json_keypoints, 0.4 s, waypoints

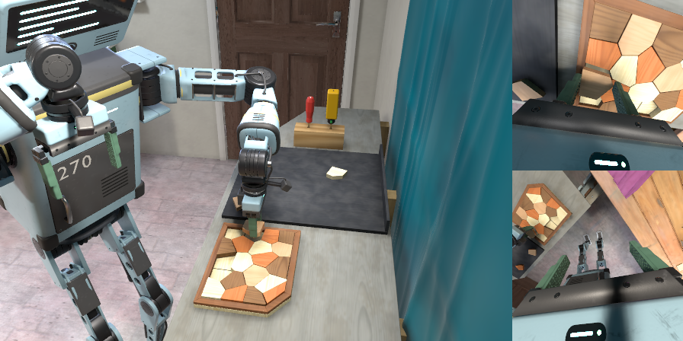R 399 -167 447, 0 0 -100, 0 -100 0, 110. L 431 250 65, 0 0 -100, 48 -88 0, 58. Base. Camera 1050 -467 877, -54 63 -55, 77 63 -3
{"right": {"points": [398.5, -166.9, 566.6, 398.8, -101.6, 446.8, 398.6, -231.6, 446.4]}, "left": {"points": [431.2, 250.1, 184.6, 449.9, 215.9, 64.6, 412.4, 284.1, 64.6]}, "base": [0.0, 0.0, 0.000]}

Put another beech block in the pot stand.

{"right": {"points": [398.4, -167.3, 566.8, 398.7, -101.9, 447.0, 398.5, -231.9, 446.6]}, "left": {"points": [431.2, 250.1, 182.6, 448.7, 217.9, 62.7, 413.6, 282.1, 62.6]}}
